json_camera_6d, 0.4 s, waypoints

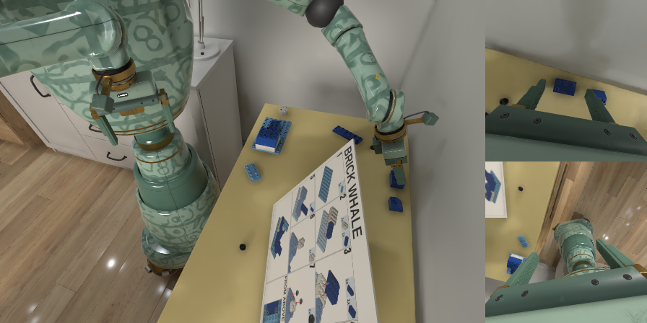R -209 -62 581, 7 67 74, -96 24 -12, 110. L 420 18 742, 48 69 55, -28 71 -65, 76. Base. Camera 646, -7 -67 -74
{"right": {"position": [-0.209, -0.062, 0.581], "rotation": [0.261, 0.704, -0.661, -0.963, 0.239, -0.125], "gripper": 0.110}, "left": {"position": [0.420, 0.018, 0.742], "rotation": [0.834, -0.155, -0.529, -0.277, 0.712, -0.645], "gripper": 0.076}, "base": [0.000, 0.000, 0.000]}

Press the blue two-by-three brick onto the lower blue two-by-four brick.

{"right": {"position": [-0.209, -0.062, 0.582], "rotation": [0.261, 0.704, -0.661, -0.963, 0.239, -0.125], "gripper": 0.110}, "left": {"position": [0.422, 0.021, 0.748], "rotation": [0.823, -0.138, -0.550, -0.299, 0.719, -0.628], "gripper": 0.076}, "base": [0.000, 0.000, 0.001]}
